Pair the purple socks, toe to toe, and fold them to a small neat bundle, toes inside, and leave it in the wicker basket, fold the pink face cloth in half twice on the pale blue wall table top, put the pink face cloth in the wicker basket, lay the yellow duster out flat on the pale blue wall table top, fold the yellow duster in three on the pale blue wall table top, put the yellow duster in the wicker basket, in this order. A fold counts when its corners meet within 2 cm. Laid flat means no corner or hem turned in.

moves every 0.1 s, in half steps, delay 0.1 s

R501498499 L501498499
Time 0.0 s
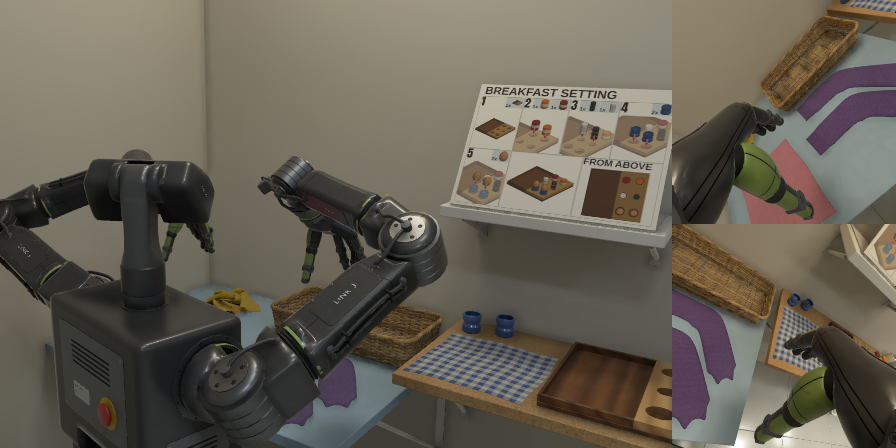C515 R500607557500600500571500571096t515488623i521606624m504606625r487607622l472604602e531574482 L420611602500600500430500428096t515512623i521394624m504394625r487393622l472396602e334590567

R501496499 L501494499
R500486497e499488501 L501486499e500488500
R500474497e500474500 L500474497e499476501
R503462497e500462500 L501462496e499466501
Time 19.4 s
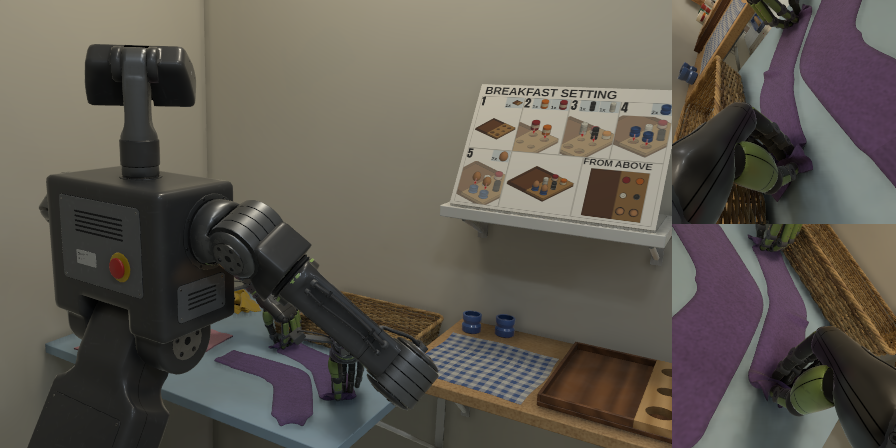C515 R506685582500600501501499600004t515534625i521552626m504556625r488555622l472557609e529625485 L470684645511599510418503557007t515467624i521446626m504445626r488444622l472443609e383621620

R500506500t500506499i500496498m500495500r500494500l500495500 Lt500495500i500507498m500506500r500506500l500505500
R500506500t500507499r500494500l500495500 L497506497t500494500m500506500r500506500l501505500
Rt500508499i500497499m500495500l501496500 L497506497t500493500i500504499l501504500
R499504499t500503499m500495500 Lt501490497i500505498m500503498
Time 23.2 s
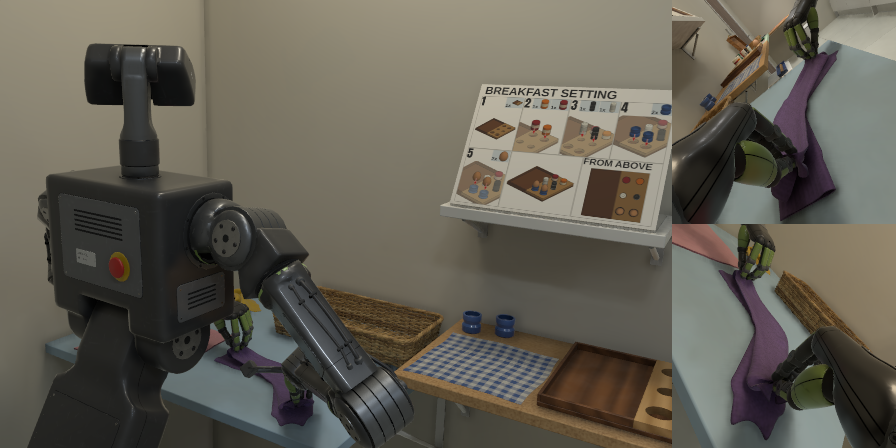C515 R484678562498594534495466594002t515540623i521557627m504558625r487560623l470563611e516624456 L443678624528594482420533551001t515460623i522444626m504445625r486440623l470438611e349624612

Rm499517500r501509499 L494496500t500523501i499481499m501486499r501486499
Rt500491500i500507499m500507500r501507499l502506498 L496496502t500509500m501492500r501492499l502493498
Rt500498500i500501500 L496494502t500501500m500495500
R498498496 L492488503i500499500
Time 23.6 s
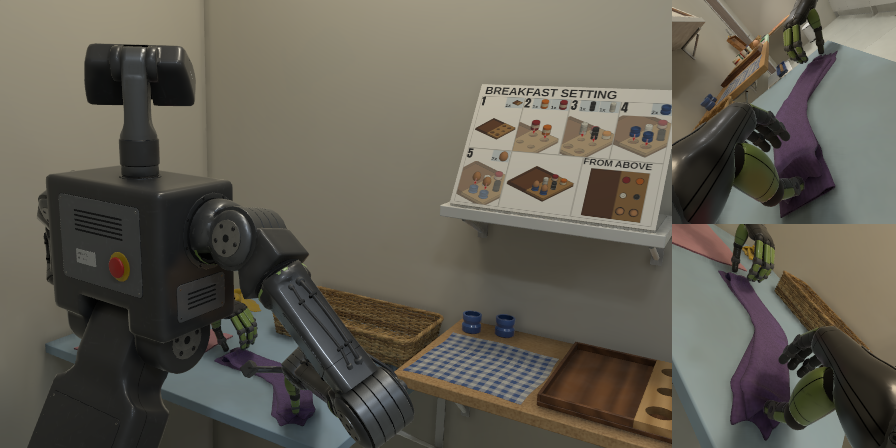C515 R484678562498594534495466594051t515514624i521580625m504580625r488577622l473581609e516624456 L442677624528594482420533551050t515487624i521421625m504423625r487421622l472419609e348623612

R498498493r500501500 L487480505
R501496490 L482474508500498500500
R499494489 L476470511499494501500
R499494489 L467472519500486506500
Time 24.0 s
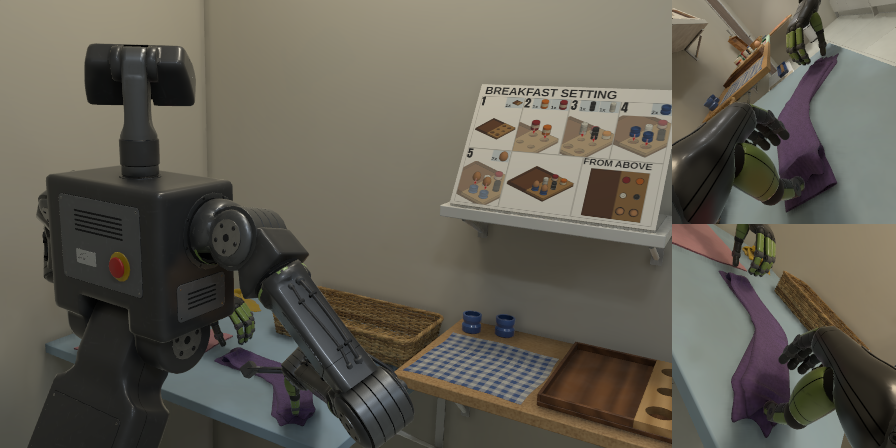C515 R484678561498594534495466594051t515514624i521579625m504580625r488580622l473582609e516623455 L440673626528594482420533550050t515486624i521421625m504421625r487420622l473418609e346621612

R500494492 L457478526502476510500
R500496494 L452486529502470513500
R500496494 L452490529502468515500
R500494494 L453490530502468515500
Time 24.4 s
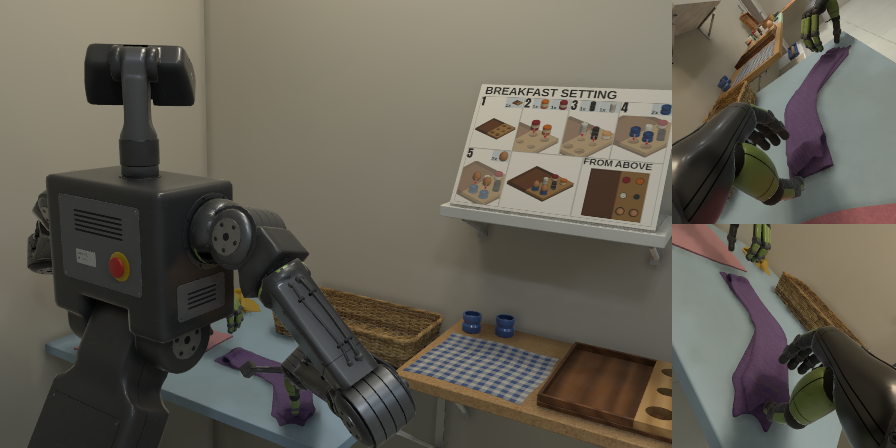C515 R484677560498594534495466594051t515514624i521579625m504580625r488580622l473582609e517622453 L431669632524596487411527536050t515486624i521421625m504421625r487420622l473418609e337615611

L453490530502466515500
R500496497 L453490530502466515500e463452496
R501496496e509492502 L452490529503468514500
R500494494e510492501 L452490532503468514500
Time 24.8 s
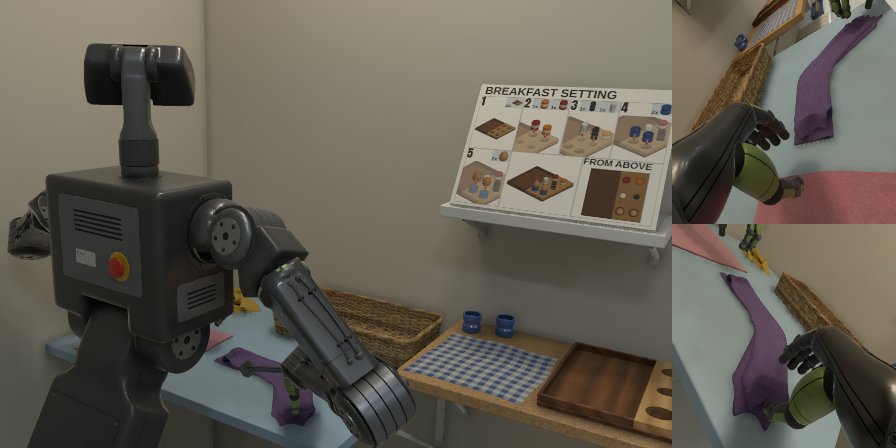C515 R484676559498594534495466594051t515514624i521579625m504580625r488580622l473582609e517621453 L420668639515599494402515513050t515486624i521421625m504421625r487420622l473418609e328606610

R500494494e506494500 L453492530501468514500
R500494497493500499500e509498508 L455490529501468514500
R499492499484500499500e518498522 L457490529502470513500
R496490499476500500500e529500540 L473494518503480508500
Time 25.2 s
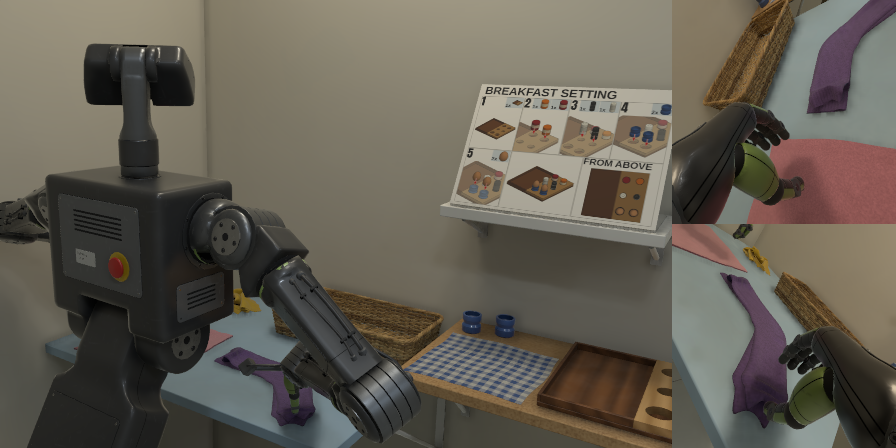C515 R484675558499595532495468595051t515514624i521579625m504580625r488580622l473582609e519619453 L410666647505600498401505488050t515486624i521421625m504421625r487420622l473418609e322597609

R494494500469500499500e528508553 L488496508502492504500
R494506500467500497500 L496498502500498503500
R494516500472498498500
R497526500482498499500
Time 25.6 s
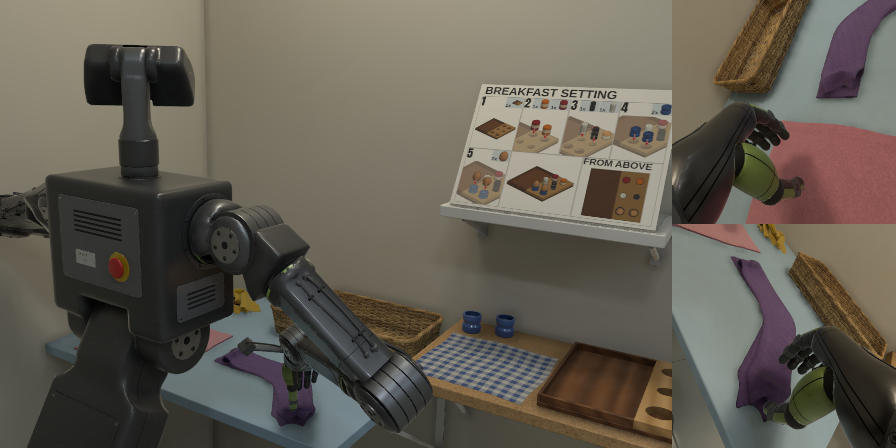C515 R483675558500599512496488599051t515514624i521579625m504579625r488580622l473582609e524621463 L406665650501600500402501479050t515486624i521421625m504421625r487420622l473418609e321594608

R500530500
R500520497
hold
hold
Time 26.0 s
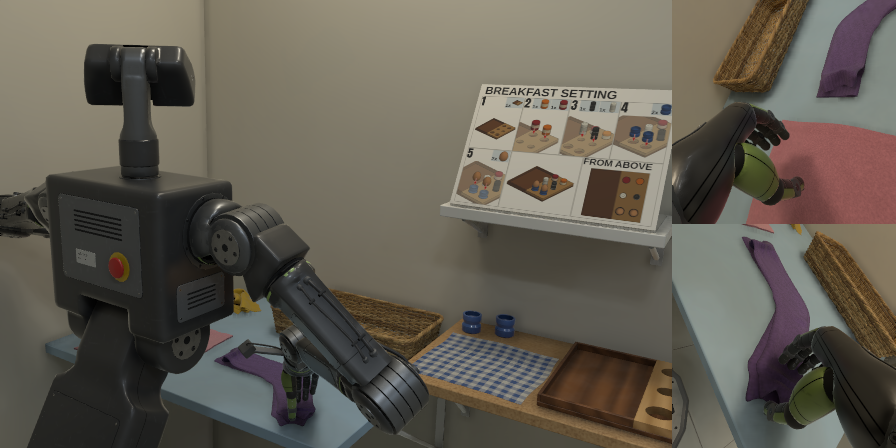C515 R482681558500600503495497600051t515514624i521579625m504579625r488580622l473582609e523625466 L406665650500600500402500479050t515486624i521421625m504421625r487420622l473418609e321594608

hold
hold
hold
L501498499
R501500499
L501498499
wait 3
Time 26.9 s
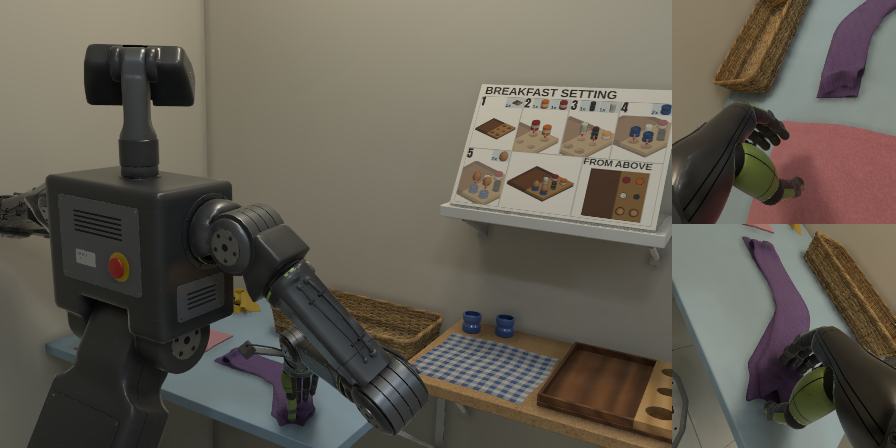C515 R482681558500600503495497600051t515514624i521579625m504579625r488580622l473582609e523624466 L406665650500600500402500479050t515486624i521421625m504421625r487420622l473418609e321595609

R501504499
R501512499503500500500
R500514497
R500510497
R500506500
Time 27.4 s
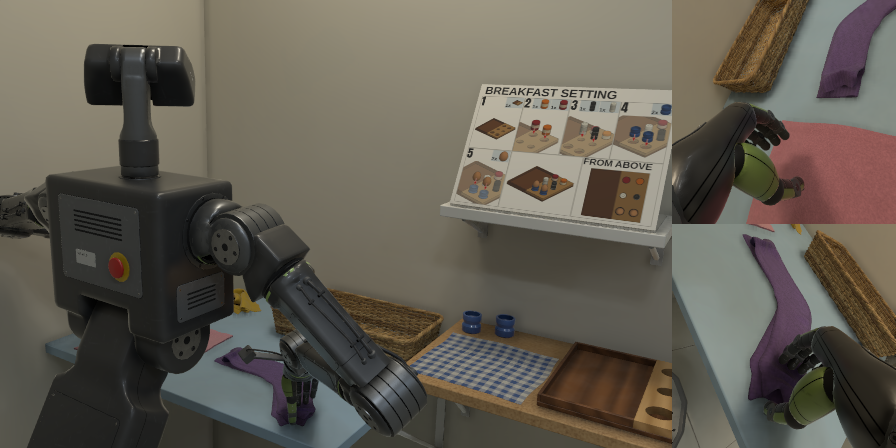C515 R482683558500600504495496600051t515514624i521579625m504579625r488580622l473582609e522625466 L406665650500600500402500479050t515486624i521421625m504421625r487420622l473418609e321595609

R500506500
R501504499
R500504497
R500506497
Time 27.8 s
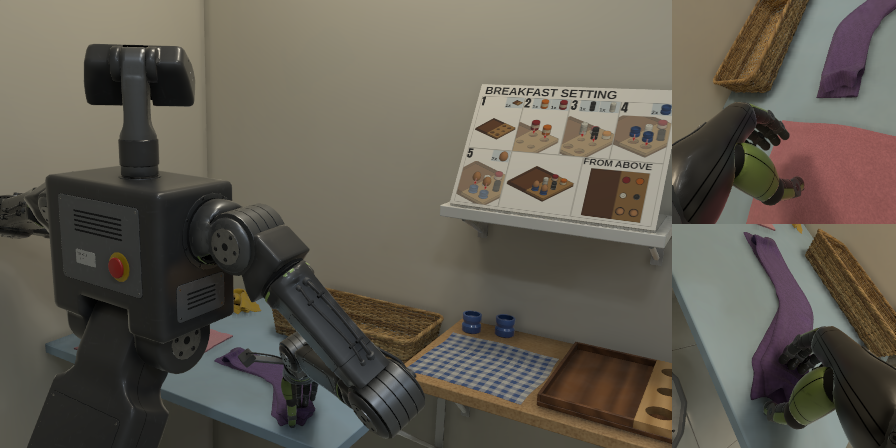C515 R482684558500600505495495600051t515514624i521579625m504579625r488580622l473582609e522625466 L406665650500600500402500479050t515486624i521421625m504421625r487420622l473418609e321595609

Rt500501500
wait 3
Rt500505500i500495500m500495500r500495500l500494500
R503504497500502500500
Ri500495500m500495500r500495500l500494500
R501504499t500505500i500495500m500495500r500495500l500494500
